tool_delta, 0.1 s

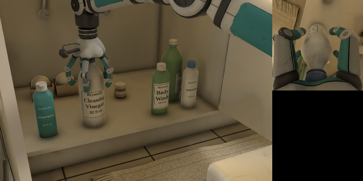R -149 373 875, 0 100 1, 9 -1 100, 110, tips 0 -63 146, 60 -19 147, 37 51 147, -36 51 147, -60 -19 147. Camera 657, 0 42 91, 100 -1 0

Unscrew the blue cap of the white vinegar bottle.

R498500509501500458501t500500500i500499500m500500500r500500500l500499500
